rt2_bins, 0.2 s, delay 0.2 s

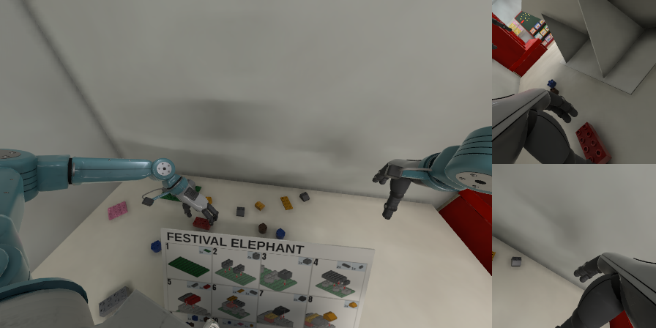R 526 -178 259, 0 0 -100, 100 0 0, 96, tips 15 -12 123, 21 106 124, 4 106 125. L 383 314 51, 0 0 -100, -14 99 0, 76, tips 15 -1 124, 24 -92 125, 6 -92 125. Base. Camera 148 34 586, 70 30 -65, 40 -92 0

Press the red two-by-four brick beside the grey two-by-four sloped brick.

0 128 128 128 128 128 128 0 128 128 128 128 128 128 128 128 128 127 129 118 128 128 128 52 128 128 128 128 128 128 128 128 128 128 128 128
